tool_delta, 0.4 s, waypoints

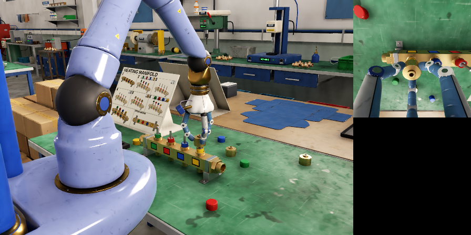R 65 374 968, 0 100 0, -27 0 96, 33, tips 0 -25 146, 21 12 146, -22 13 146. Base. Camera 506, -1 30 95, 100 3 0

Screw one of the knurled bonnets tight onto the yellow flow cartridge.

R500501509500500500486t500513495i485490493m514490493
